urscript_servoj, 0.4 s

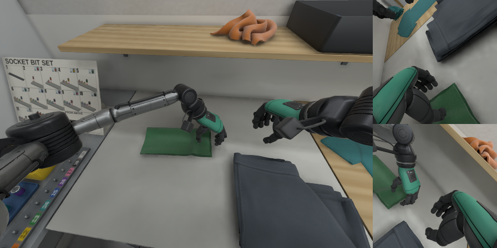R joints 49 67 -40 139 50 -71 44, 442 -151 984, 16 5 -99, 93 34 17, 32, tips 15 23 125, 21 70 125, 4 71 125, -13 71 122, -27 72 110. L joints 73 27 -77 86 84 -62 -36, 504 -14 842, 4 9 -99, -5 99 9, 50, tips 15 -15 124, 21 -79 125, 4 -79 125, -13 -80 122, -28 -82 109. Torso joints 241. Base. Head 8 38. Camera 141 12 1295, 70 11 -71, 14 -99 -2
servoj([0.8607, 1.1703, -0.7031, 2.4325, 0.8712, -1.2379, 0.7744]) # right
rq_move(169) # right
set_thumb([0.015, 0.023, 0.125]) # right
set_index([0.021, 0.070, 0.125]) # right
set_middle([0.004, 0.071, 0.125]) # right
set_ring([-0.013, 0.071, 0.122]) # right
set_little([-0.027, 0.072, 0.110]) # right
servoj([1.2827, 0.4768, -1.3370, 1.4999, 1.4737, -1.0847, -0.6261]) # left
rq_move(123) # left
set_thumb([0.015, -0.015, 0.124]) # left
set_index([0.021, -0.079, 0.125]) # left
set_middle([0.004, -0.079, 0.125]) # left
set_ring([-0.013, -0.080, 0.122]) # left
set_little([-0.028, -0.082, 0.109]) # left
set_torso([0.241])
set_base([0.000, 0.000, 0.0000])
set_head([0.1398, 0.6625])

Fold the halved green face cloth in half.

rq_move(170) # right
set_thumb([0.015, 0.023, 0.124]) # right
set_middle([0.004, 0.070, 0.125]) # right
set_ring([-0.012, 0.071, 0.122]) # right
servoj([1.2727, 0.4813, -1.3337, 1.4981, 1.4758, -1.0746, -0.6376]) # left
rq_move(122) # left
set_thumb([0.015, -0.014, 0.124]) # left
set_middle([0.004, -0.080, 0.125]) # left
